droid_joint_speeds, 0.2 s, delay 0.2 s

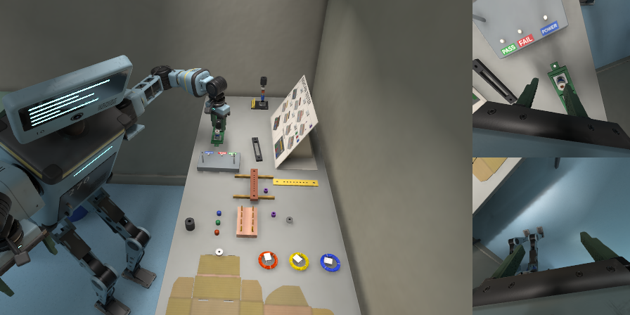R joints 33 116 23 125 126 -94 41, 341 -364 277, 0 0 -100, 0 -100 0, 110. L joints 128 104 -91 113 91 -97 -94, 329 564 112, 0 1 -100, -97 23 0, 50. Torso joints 358. Base. Camera 968 -504 983, -35 68 -65, 89 45 0

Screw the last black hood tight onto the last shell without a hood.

[0.00, 0.00, 0.00, 0.00, 0.00, 0.00, 0.00, 0.00, -0.12, -0.46, 0.07, 0.21, 0.08, 0.10, 1.32, 0.55, 0.000, 0.000, 0.000, 0.00]
